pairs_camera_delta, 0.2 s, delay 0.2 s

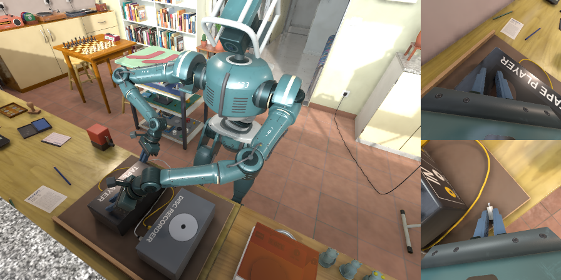R -321 103 981, -45 83 34, -58 -56 59, 11. L -339 221 718, -77 48 41, -1 -66 75, 22. Base. Camera 767, 5 -75 -66

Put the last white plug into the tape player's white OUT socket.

R: position x=+1 y=-12 z=-14 rotation rx=+1.2 ry=-2.6 rz=-4.5 grip=-11 | L: position x=+0 y=+2 z=+1 rotation rx=+0.0 ry=+0.2 rz=-0.2 | base forward=+0 left=+0 turn_left=+0.0
